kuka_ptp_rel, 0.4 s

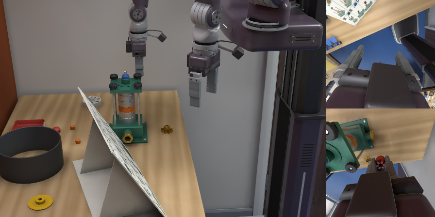R joints -5 49 26 96 4 9 2, 417 -158 199, 0 1 -100, -2 -100 -1, 27. L joints 36 21 25 131 2 3 -72, 259 333 315, 0 0 -100, -57 -82 0, 94. Torso joints 930. Base. Camera 466 1516 855, -7 -90 -44, -100 8 -1

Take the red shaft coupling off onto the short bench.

R: PTP_REL {A1 4.79, A2 12.99, A3 6.12, A4 -13.53, A5 5.28, A6 -5.56, A7 -10.08}
R: GRIP(1.1)
L: PTP_REL {A1 0.04, A2 -0.08, A3 0.03, A4 0.10, A5 0.02, A6 -0.08, A7 -0.06}
